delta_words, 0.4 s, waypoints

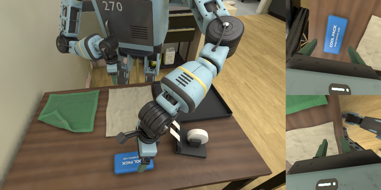R -165 547 676, 0 100 1, -11 -1 99, 40. L -22 541 247, -24 97 -4, -12 1 99, 100. Base. Camera 623, -1 70 71, 100 2 0

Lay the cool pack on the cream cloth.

R right 0 L left 19 down 47 away 1 ccw 1 close 5 B500500500
